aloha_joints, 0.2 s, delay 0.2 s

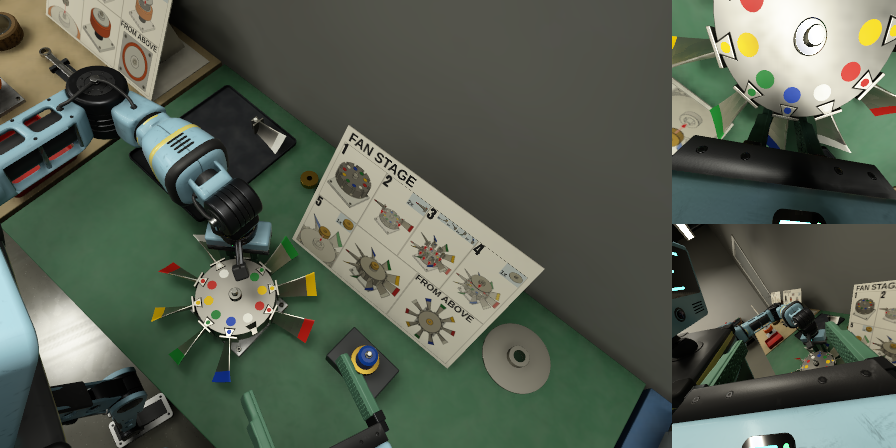R joints 67 46 -4 115 -53 72 -10, 417 -197 1266, 6 100 -7, 95 -8 -31, 110. L joints 103 31 -87 105 -98 91 -51, 463 114 925, 0 1 -100, -82 57 1, 31. Torso joints 445. Base. Camera 369 -263 1828, 29 35 -89, 86 -50 9
[1.799, 0.546, -1.522, 1.833, -1.709, 1.581, -0.888, 0.29, 1.163, 0.795, -0.062, 2.000, -0.931, 1.257, -0.170, 1.00, 0.445, 0.000, 0.000, 0.000]

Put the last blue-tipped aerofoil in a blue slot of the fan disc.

[1.798, 0.545, -1.523, 1.833, -1.711, 1.581, -0.887, 0.42, 1.164, 0.795, -0.063, 1.999, -0.931, 1.257, -0.170, 1.00, 0.445, 0.000, 0.000, 0.000]
